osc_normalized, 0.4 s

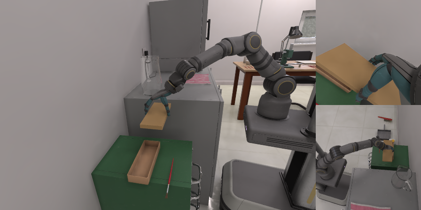R 556 340 193, 1 20 -98, 99 14 4, 81, tips 4 -9 102, 19 87 104, 3 88 104. Camera 302 907 500, 37 -84 -40, -92 -38 -5

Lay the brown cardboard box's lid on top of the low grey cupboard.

[-0.105, -0.532, 0.203, -0.015, 0.006, -0.004, -0.71, 0.000, 0.000, 0.000, 0.000, 0.000, 0.000, 0.000, 0.000, 0.000]
